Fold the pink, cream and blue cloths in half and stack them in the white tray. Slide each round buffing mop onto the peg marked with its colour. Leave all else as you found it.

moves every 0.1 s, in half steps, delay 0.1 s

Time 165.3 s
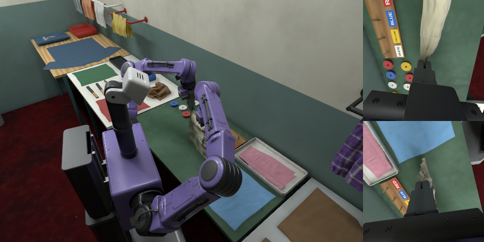C539 R525665430511599504407511464002e521624345 L507665478510599504407511465002e432633518

R510464503 L510464503e509492495
R508470503502500498500 L508470503e507492493
R506478501 L506480503502500498500
R504486502 L504486502
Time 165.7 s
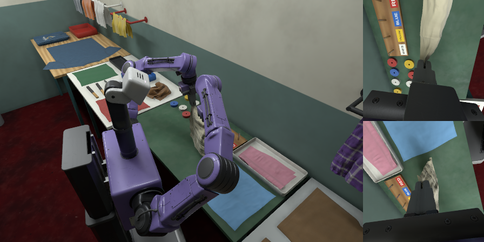C539 R527659431512599505408513464002e519622346 L508658479512599505408513464002e433632516

hold
R502496500
L500498500
hold
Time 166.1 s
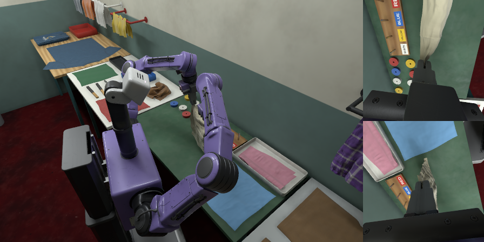C539 R527657431512599505408513464002e518622347 L509657479513599505408514464002e434631516

hold
hold
R500500500
hold
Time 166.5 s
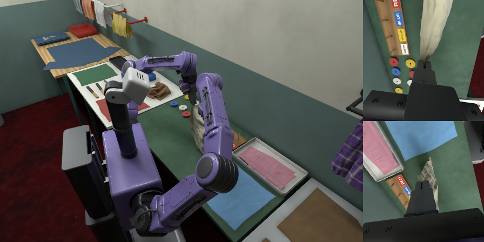C539 R527657431512599505408513464002e518622347 L509657479513599505408514464002e434631516

hold
hold
hold
hold
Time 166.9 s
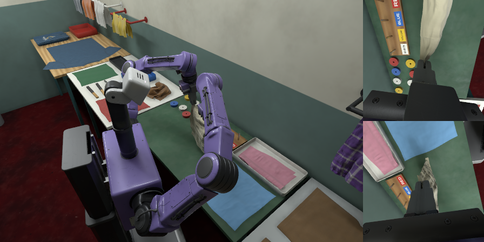C539 R527657431512599505408513464002e518622347 L509657479513599505408514464002e434631516

hold
hold
hold
hold
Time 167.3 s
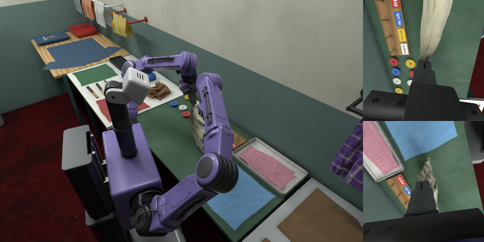C539 R527657431512599505408513464002e518622347 L509657479513599505408514464002e434631516

hold
hold
hold
B506500500
B519500500
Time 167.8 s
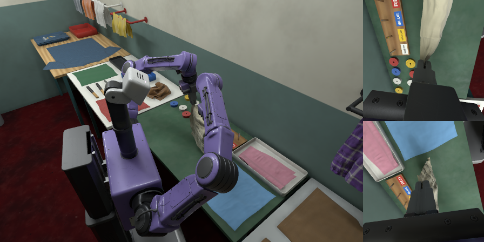C539 R527657431512599505408513464002e518622347 L509657479513599505408514464002e434631516

B532500500
B535500500
B524500500
hold
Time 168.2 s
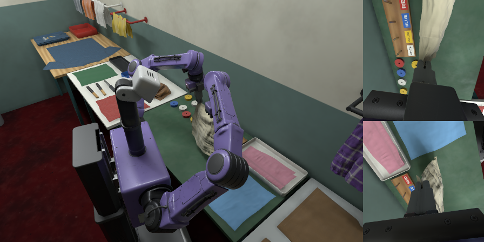C539 R537657435512599505408513464002e528622350 L518657482513599505408514464002e443631519

hold
hold
hold
hold
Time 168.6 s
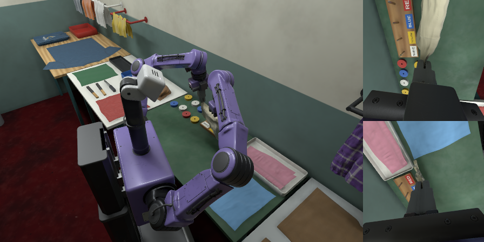C539 R538657435513599505408514464002e530622351 L520657483513599505408514464002e445631520

hold
hold
hold
hold
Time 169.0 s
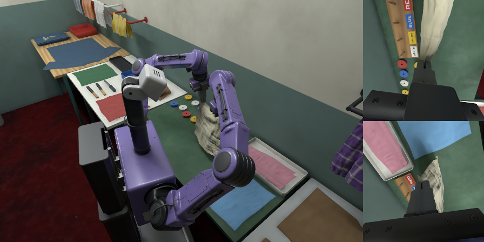C539 R539657435512599505408513464002e530622351 L520657483513599505408514464002e445631520

hold
hold
hold
hold
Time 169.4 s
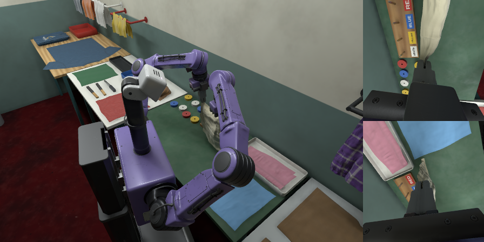C539 R539657436512599505408513464002e530622351 L520657483513599505408514464002e445631520

hold
hold
hold
hold
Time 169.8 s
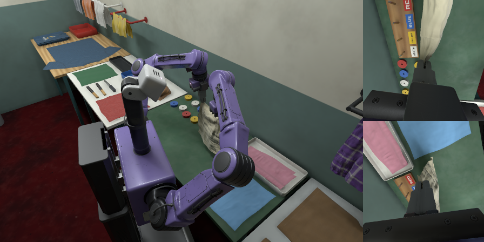C539 R539657435512599505408513464002e530622351 L520657483513599505408514464002e445631520

hold
hold
hold
hold
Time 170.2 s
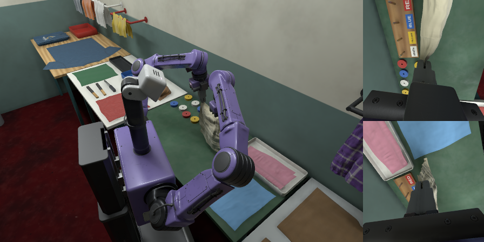C539 R539657435512599505408513464002e530622351 L520657483513599505408514464002e445631520

hold
hold
hold
hold
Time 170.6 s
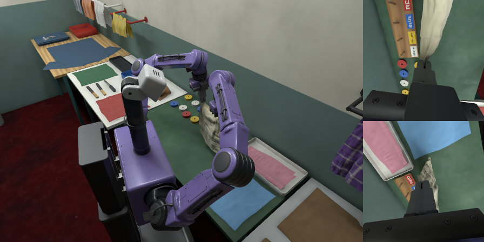C539 R539657435512599505408513464002e530622351 L520657483513599505408514464002e445631520

hold
hold
hold
hold
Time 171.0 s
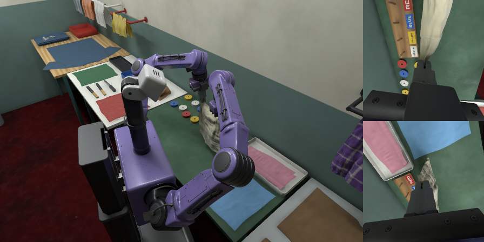C539 R539657435512599505408513464002e530622351 L520657483513599505408514464002e445631520

hold
hold
hold
hold
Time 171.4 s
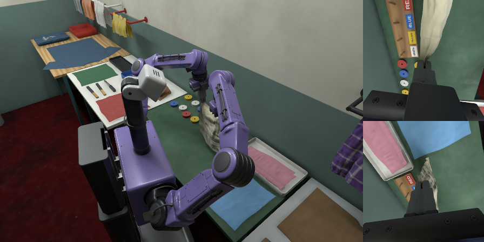C539 R539657435512599505408513464002e530622351 L520657483513599505408514464002e445631520

hold
hold
hold
hold
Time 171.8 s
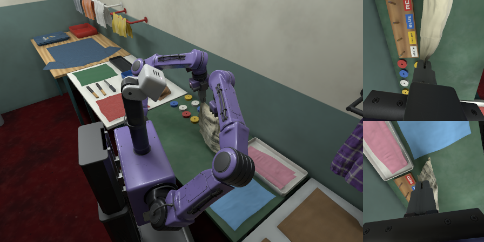C539 R539657435512599505408513464002e530622351 L520657483513599505408514464002e445631520

hold
hold
hold
hold
